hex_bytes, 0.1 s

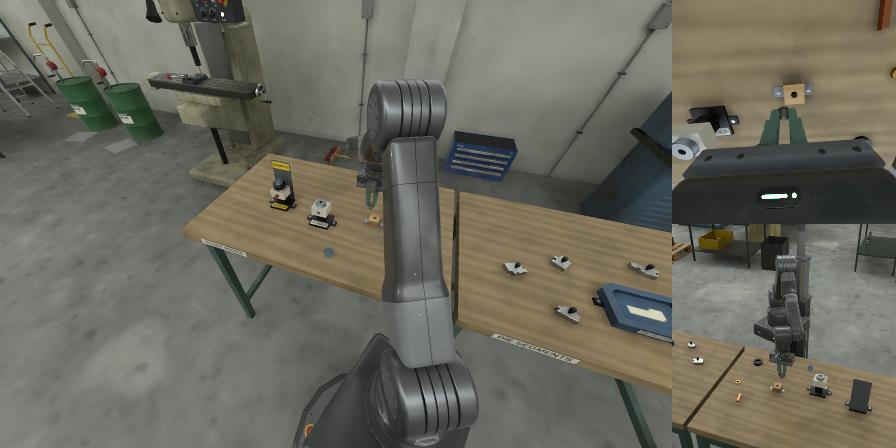R 130 574 694, 0 100 0, 94 0 -35, 12. Base. Camera 1531, 0 70 71, 100 0 0

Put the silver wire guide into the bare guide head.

7B9706789800800800FFF800800800
